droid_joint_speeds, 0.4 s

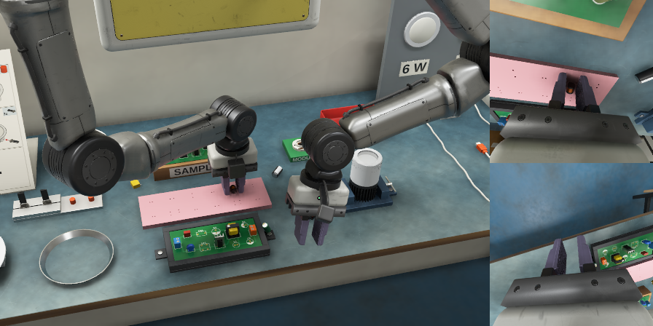R joints -17 48 -90 122 -2 -63 -87, -114 -152 920, -24 20 -95, 9 98 18, 22. L joints -13 0 -58 89 -11 -83 60, 132 -65 844, 0 1 -100, 1 -100 -1, 20. Torso joints 603. Base. Camera -817 129 1703, 75 -17 -64, -23 -97 0

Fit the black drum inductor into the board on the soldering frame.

[0.00, 0.00, 0.00, 0.00, 0.00, 0.00, 0.00, 0.77, -0.06, 0.04, -0.07, 0.23, -0.03, -0.17, 0.04, 0.79, 0.001, 0.000, 0.000, 0.000]
